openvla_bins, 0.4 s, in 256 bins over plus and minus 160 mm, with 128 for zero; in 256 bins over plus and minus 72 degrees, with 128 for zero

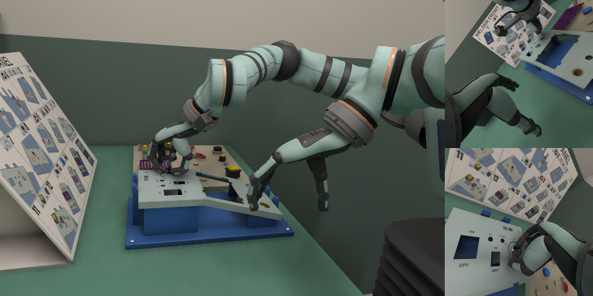R -100 50 611, -6 96 28, -92 -17 36, 3, tips 15 27 90, 16 49 92, 6 37 55. L 91 75 449, -10 95 29, 99 8 9, 81, tips 13 10 103, 17 -88 105, 3 -88 105. Base. Camera 294, 7 -95 -29

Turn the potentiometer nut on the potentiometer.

128 128 128 127 141 132 0 128 128 128 128 128 128 128 128 127 128 128 128 128 128 128 255 128 128 128 128 128 128 128 128 128 128 128 128
